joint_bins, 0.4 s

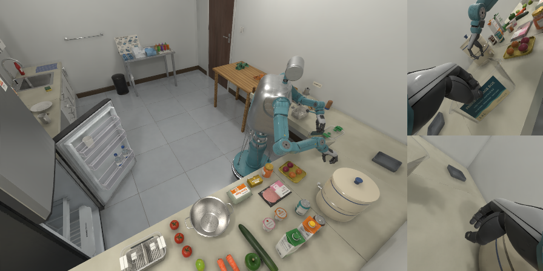R joints 14 70 -23 123 31 -53 50, 475 -355 890, 17 0 -99, 99 0 17, 20, tips 16 29 124, 21 65 126, 4 64 126. L joints 47 22 -53 109 55 -59 -9, 438 -48 918, 9 -27 -96, -31 91 -29, 0, tips 17 -43 123, 22 -55 125, 7 -54 125. Torso joints 299. Base. Camera -119 -1445 1950, -23 70 -68, 95 30 -1

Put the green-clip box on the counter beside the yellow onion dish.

128 128 128 128 128 128 128 55 128 128 128 128 128 128 128 128 128 136 80 106 89 114 135 124 0 128 128 128 128 128 128 128 128 128 128 128 128 128
